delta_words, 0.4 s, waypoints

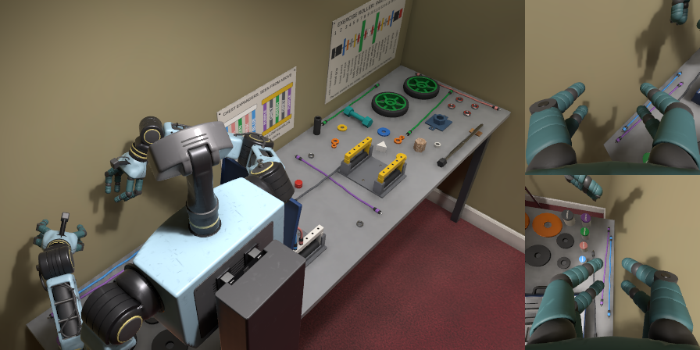R -426 1074 1073, -52 80 -30, -72 -22 66, 24, tips 18 -20 131, 19 20 131, -19 20 131, -19 -20 131. L -552 1079 931, -31 46 83, 91 38 13, 73, tips 19 45 131, 19 -45 131, -19 -45 131, -19 45 131. Base. Camera 1447, 0 68 73, 100 0 0

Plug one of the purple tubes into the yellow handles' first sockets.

R right 9 down 96 away 20 tipaway 8 cw 4 tipright 18i500500500m500500500r500500500 L left 36 down 117 near 8 tipnear 26 cw 14 tipleft 1 open 2t500500500i500499500m500499500r500501500 B500500500
